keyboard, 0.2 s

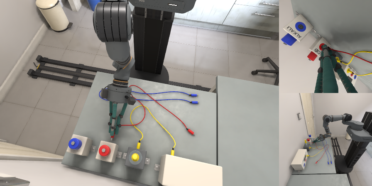R -114 668 129, -17 54 -82, 10 84 53, 15. Base. Camera 722, 0 91 42, 100 0 0

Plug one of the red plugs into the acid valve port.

> a1 s5 x15
